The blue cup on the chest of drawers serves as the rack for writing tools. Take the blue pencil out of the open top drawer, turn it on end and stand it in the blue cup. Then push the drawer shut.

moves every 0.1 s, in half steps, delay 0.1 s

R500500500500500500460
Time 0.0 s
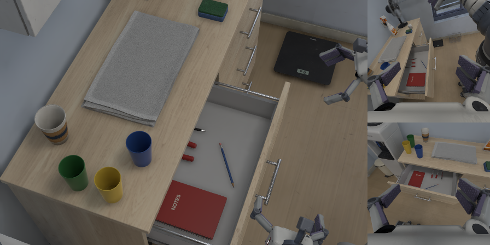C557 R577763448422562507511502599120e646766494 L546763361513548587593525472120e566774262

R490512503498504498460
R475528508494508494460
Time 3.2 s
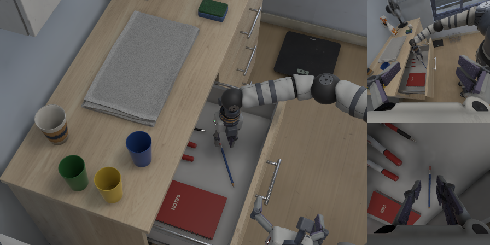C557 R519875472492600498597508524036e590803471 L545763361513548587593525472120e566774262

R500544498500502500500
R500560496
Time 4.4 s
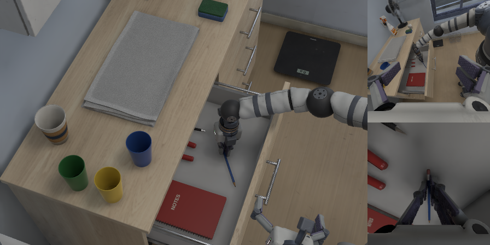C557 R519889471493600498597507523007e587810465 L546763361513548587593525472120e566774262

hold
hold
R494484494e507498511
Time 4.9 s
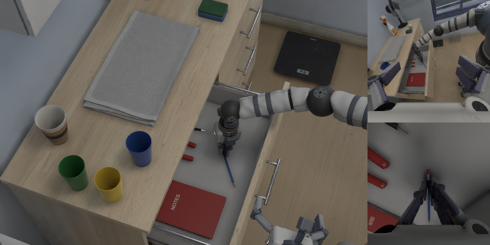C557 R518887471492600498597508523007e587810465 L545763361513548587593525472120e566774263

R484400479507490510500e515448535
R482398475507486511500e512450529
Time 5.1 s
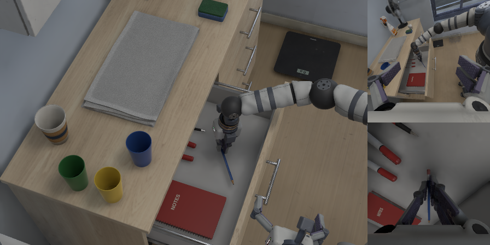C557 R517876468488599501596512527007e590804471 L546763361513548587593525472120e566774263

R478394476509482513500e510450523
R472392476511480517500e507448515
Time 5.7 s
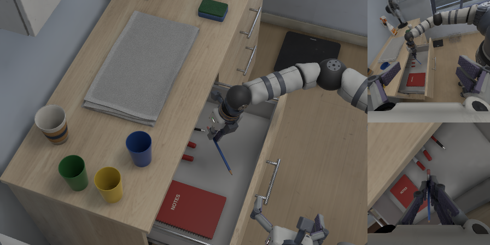C557 R508844461469595509585523548007e591790475 L546763361513548587593525472120e565774263

R460402475518478523500e493458490
R458408475518478523500e493460489
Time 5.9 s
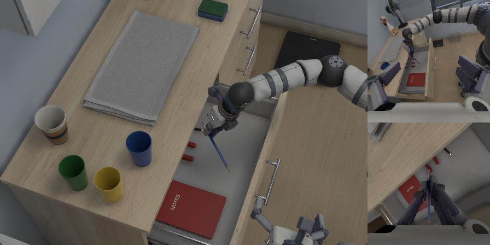C557 R505836459463592511580526554007e591787474 L546763361513548587593525472120e566774263

R458410477518478521500e491464485
R456410475518476521500e491466483
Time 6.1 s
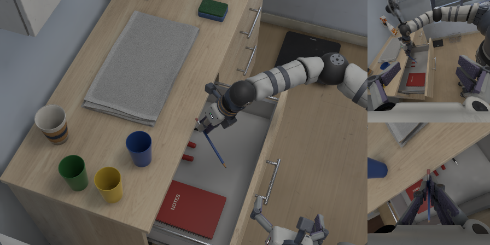C557 R500825456453587514572528563007e589781472 L545763361513548587593525472120e566774263

R454412477520478523500e490468481
R450416476520478525500e488470479
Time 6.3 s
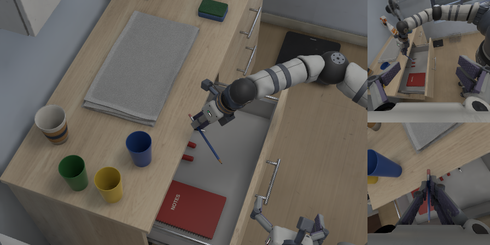C557 R497818454448584515566529569007e589779471 L546763361513548587593525472120e566774262

R450416478522478524500e488470477
R448422476522478522500e490476475
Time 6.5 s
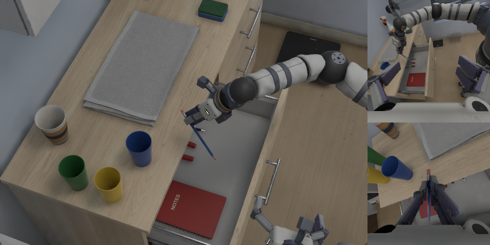C557 R490808451438577517557528577007e587775467 L545763361513548587593525472120e565774263

R446422478522478524500e488478473
R446428478522480524500e486482471
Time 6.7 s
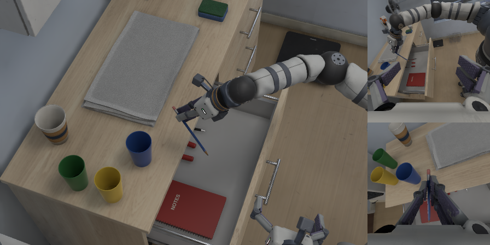C557 R486801449433572518550527582007e586773466 L546763361513548587593525472120e565774263

R444432478522480526500
R442438478522480526500
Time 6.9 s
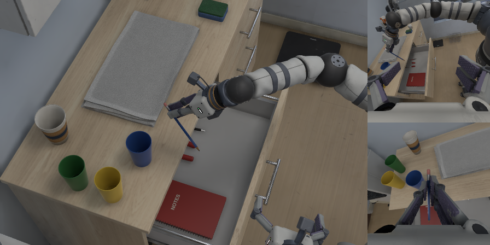C557 R479792446424563518540523589007e584771461 L545763361513548587593525472120e566774262

R440440479522480526500
R440448479522482528500
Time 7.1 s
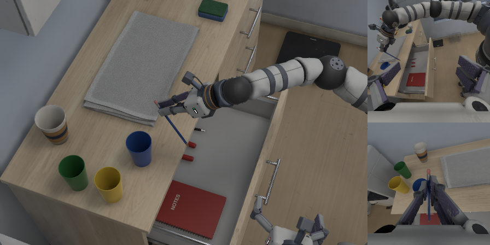C557 R473786444418555517532519593007e582769457 L546763361513548587593525472120e566774262

R438454479522482528500
R438462481522482530500
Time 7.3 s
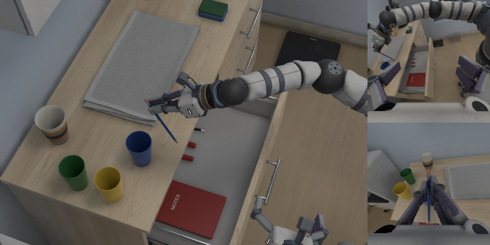C557 R469782443414548516526516595007e581769456 L546763361513548587593525472120e566774262

R438470481522484530500
R440480481520486531500
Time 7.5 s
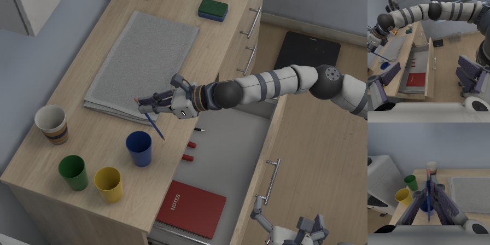C557 R461778440407536513517509598007e578770450 L546763361513548587593525473120e566774262

R442490482518486529500
R455498487514488525500
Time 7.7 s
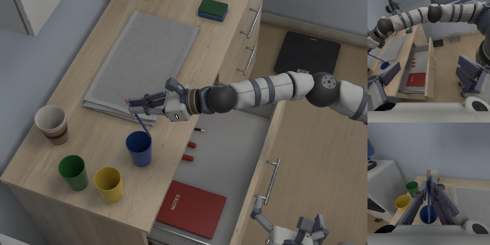C557 R457776439405528511513505599007e577771447 L546763361513548587593525473120e566774262

R469502492509492517500
R484504497505498510500
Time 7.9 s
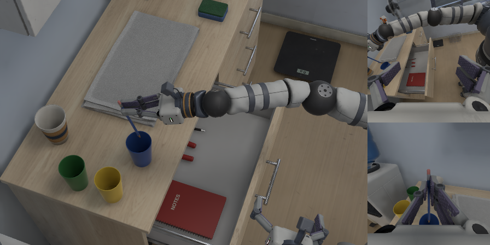C557 R452776437402519508508501600007e575775441 L545763361513548587593525472120e566774262

R494504498502500504500
hold
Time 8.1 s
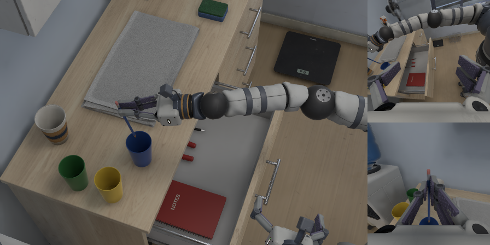C557 R451776437402517508509500600007e574776440 L546763361513548587593525472120e566774262

hold
hold
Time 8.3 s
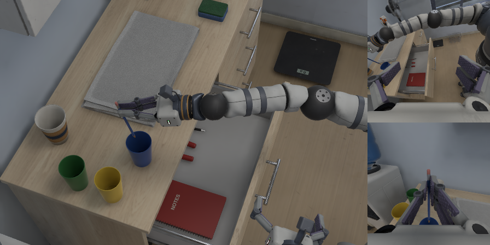C557 R451776437402517508508500600007e574776440 L546763361513548587593525472120e566774262

R498522502
R496544502500500498500e497526508
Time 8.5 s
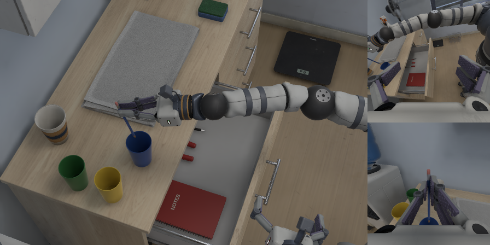C557 R451778437402517508508500600007e574776440 L546763361513548587593525472120e566774262

R494572502500500496500e495540508
R494586500500500494500e496544502
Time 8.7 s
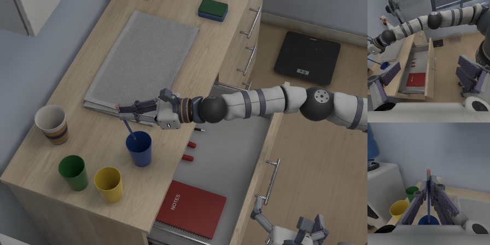C557 R451782437402518508508500600007e574778441 L545763361513548587593525472120e566774262

R496590500
R496586500498500496500
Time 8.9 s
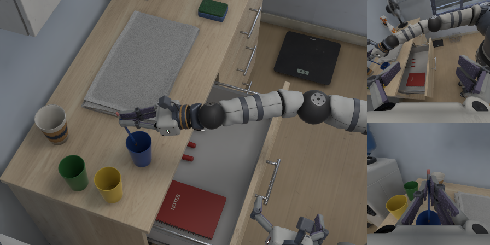C557 R450791437402520508508500600007e573783441 L546763361513548587593525472120e565774263

R496570500500500496500
R498548500500500496500
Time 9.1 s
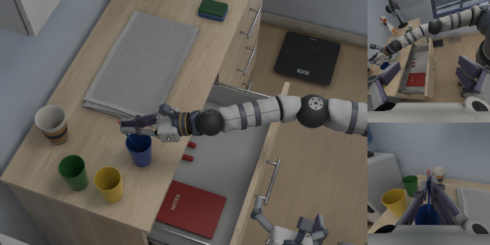C557 R450801437403521508508500600007e573788440 L545763361513548587593525472120e566774263

R500532500
R500526502
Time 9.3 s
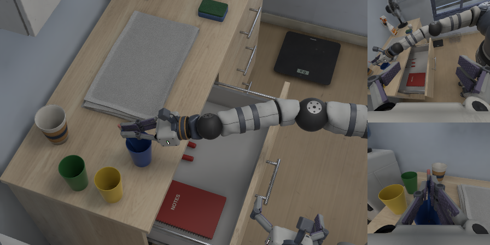C557 R450804437403522508508500600007e573790440 L546763361513548587593525472120e566774263

R498516500500500498500
hold
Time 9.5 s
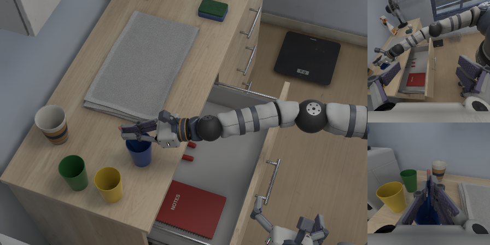C557 R449807437403522508508500600007e573791439 L545763361513548587593525472120e566774263

hold
hold
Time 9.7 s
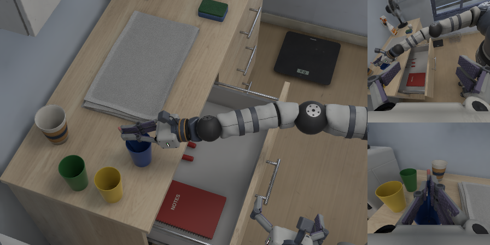C557 R449807437403523508508500600007e572791438 L545763361513548587593525472120e566774263

hold
R500500500500500500534
hold
R500500500
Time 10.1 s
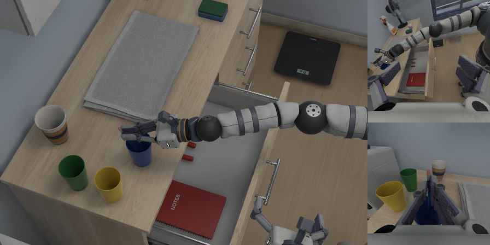C557 R449807437403523508508500600007e572791438 L546763361513548587593525472120e566774263

hold
hold
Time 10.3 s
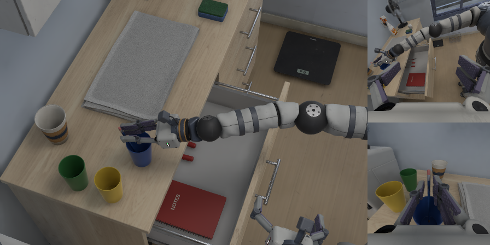C557 R449807437403523508508500600040e572791438 L545763361513548587593525472120e566774263

hold
hold
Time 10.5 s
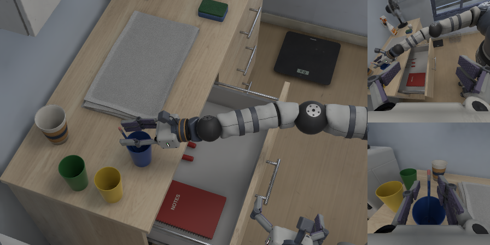C557 R449807437403523508508500600041e572791438 L546763361513548587593525472120e566774263

hold
R522492496
R546486494500500498500
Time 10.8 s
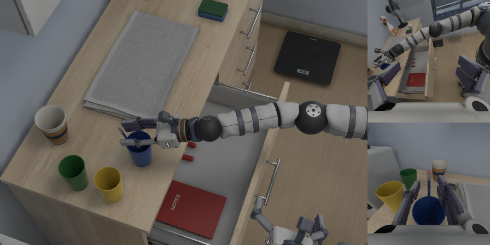C557 R449807437403523508508500600041e572791438 L545763361513548587593525472120e566774263

R578482492497500492500
R597488482495500482500
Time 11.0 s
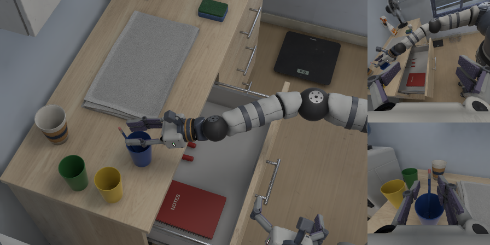C557 R455805436403524508509500600041e575789448 L545763361513548587593525472120e566774262

R610496475494498474500
R612506471494498468460e545456565
